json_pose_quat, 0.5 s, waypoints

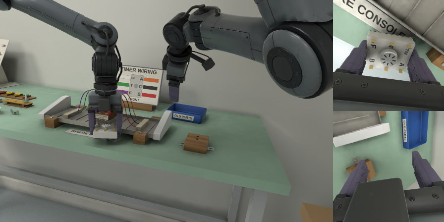R 431 -279 164, 58 -5 -81, 79 -20 58, 84. L 370 -62 20, 0 0 -100, 17 -98 0, 71. Base. Camera -301 -258 309, 95 1 -30, 3 -100 7
{"right": {"position": [0.431, -0.279, 0.164], "rotation": [0.213, 0.740, 0.598, 0.223], "gripper": 0.084}, "left": {"position": [0.370, -0.062, 0.020], "rotation": [0.002, 0.996, 0.087, -0.002], "gripper": 0.071}, "base": [0.000, 0.000, 0.000]}

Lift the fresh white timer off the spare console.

{"right": {"position": [0.431, -0.279, 0.165]}, "left": {"position": [0.370, -0.062, 0.040], "rotation": [-0.001, 0.996, 0.087, -0.001], "gripper": 0.061}}
